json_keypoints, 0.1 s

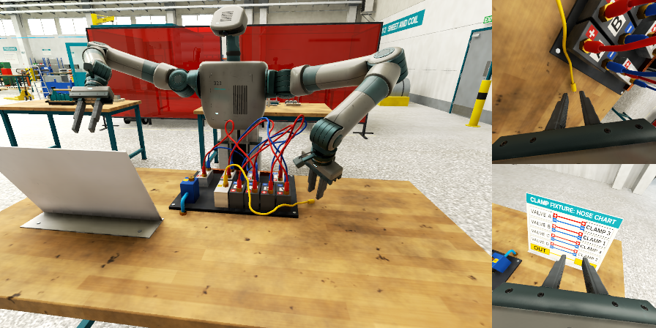R 516 -428 1129, 73 16 -67, 21 -98 0, 40. L 461 353 918, -45 2 -89, -68 -65 33, 28. Base. Camera 1287 225 1327, -93 -13 -36, -14 99 0
{"right": {"points": [428.4, -447.1, 1209.5, 509.3, -398.9, 1129.2, 521.9, -457.9, 1129.2]}, "left": {"points": [515.1, 350.3, 1024.8, 444.7, 337.1, 925.6, 477.5, 368.5, 909.8]}, "base": [0.0, 0.0, 0.000]}

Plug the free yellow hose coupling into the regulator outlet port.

{"right": {"points": [428.0, -447.1, 1209.6, 508.9, -398.8, 1129.3, 521.5, -457.9, 1129.3]}, "left": {"points": [514.3, 349.6, 1021.6, 443.8, 336.2, 922.4, 476.6, 367.6, 906.5]}, "base": [0.1, -0.2, 0.000]}
